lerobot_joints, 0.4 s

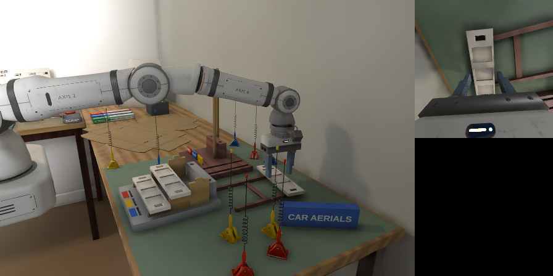R joints 23 77 28 0 75 -98, 767 -295 41, 0 0 -100, -97 25 0, 60. Torso joints 479. Base. Camera 159 -866 431, 50 80 -33, 85 -53 -1
{"j1.pos": 22.7, "j2.pos": 76.8, "j3.pos": 28.1, "j4.pos": 0.0, "j5.pos": 75.0, "j6.pos": -98.1, "grip.pos": 55, "t1.pos": 479.0, "forward.pos": 0.0, "left.pos": 0.0, "turn_left.pos": 0.0}

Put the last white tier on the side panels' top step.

{"j1.pos": 22.7, "j2.pos": 78.0, "j3.pos": 28.0, "j4.pos": 0.0, "j5.pos": 73.9, "j6.pos": -98.1, "grip.pos": 56, "t1.pos": 479.1, "forward.pos": -0.1, "left.pos": 0.0, "turn_left.pos": 0.0}
